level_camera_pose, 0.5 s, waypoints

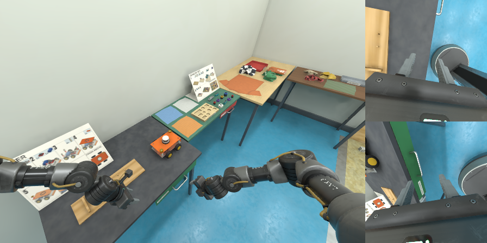R 74 801 334, -37 87 34, 64 50 -58, 61. L -232 700 254, 25 94 24, 69 0 -72, 50. Base. Head -5 42. Camera 1640, 0 67 74, 100 0 0
R518700334463587534564550442061 L442675313525594524569500428050 B500500500 E500500

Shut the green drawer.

done
